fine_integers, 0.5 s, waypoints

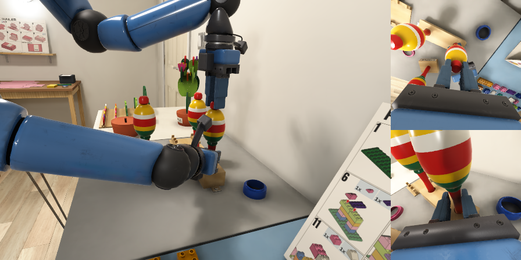R 561 -51 79, 65 69 -31, 72 -69 -1, 27. L 563 -53 223, 0 0 -100, 26 -96 0, 23. Base. Camera 347 -536 339, 31 89 -34, 95 -31 4
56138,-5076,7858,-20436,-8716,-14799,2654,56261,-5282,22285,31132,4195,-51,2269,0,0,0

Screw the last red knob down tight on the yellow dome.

56131,-5059,7959,-20433,-8810,-14776,7194,56263,-5281,22232,31215,3865,72,3769,2,-2,0
